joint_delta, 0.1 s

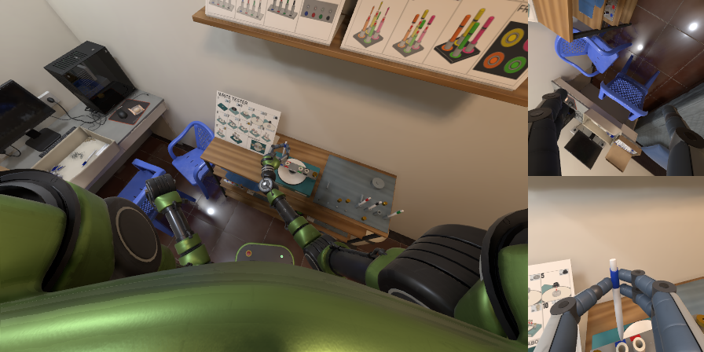R joints -36 4 74 -111 -32 -155, 620 -55 264, 83 -55 -1, -55 -83 -2, 5, tips 0 -12 144, 12 10 146, -12 10 146. L joints 35 -18 124 -26 -106 -32, 327 461 224, 42 39 -82, -90 5 -44, 126, tips 0 75 145, 12 -74 147, -12 -74 147. Torso joints 825. Base. Camera 94 6 990, 44 4 -90, 8 -100 0

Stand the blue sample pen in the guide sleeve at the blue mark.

R516482524467568515495t500515493i500488495m500487494 L500501499500500500500i500500500m500500500 B500500500
